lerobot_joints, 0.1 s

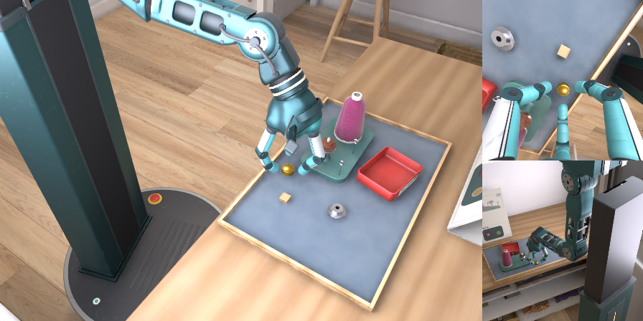R joints 4 -6 85 -17 -41 -153, 398 -41 808, 1 0 -100, -93 36 -1, 42, tips 0 -29 153, 26 15 152, -25 15 152. Torso joints 831. Base. Camera 473 -587 1368, -21 67 -72, 96 29 -1
{"j1.pos": 3.6, "j2.pos": -5.8, "j3.pos": 84.9, "j4.pos": -17.0, "j5.pos": -41.4, "j6.pos": -153.4, "grip.pos": 29, "thumb_x.pos": 0.0, "thumb_y.pos": -29.5, "thumb_z.pos": 152.7, "index_x.pos": 25.9, "index_y.pos": 15.0, "index_z.pos": 152.2, "middle_x.pos": -25.2, "middle_y.pos": 14.6, "middle_z.pos": 152.4, "t1.pos": 831.4, "forward.pos": 0.0, "left.pos": 0.0, "turn_left.pos": 0.0}

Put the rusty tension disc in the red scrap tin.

{"j1.pos": 1.4, "j2.pos": -5.2, "j3.pos": 92.2, "j4.pos": -16.5, "j5.pos": -49.6, "j6.pos": -153.8, "grip.pos": 28, "thumb_x.pos": 0.0, "thumb_y.pos": -29.4, "thumb_z.pos": 151.9, "index_x.pos": 24.9, "index_y.pos": 15.0, "index_z.pos": 152.2, "middle_x.pos": -25.5, "middle_y.pos": 14.3, "middle_z.pos": 152.3, "t1.pos": 831.4, "forward.pos": -0.1, "left.pos": 0.0, "turn_left.pos": 0.0}
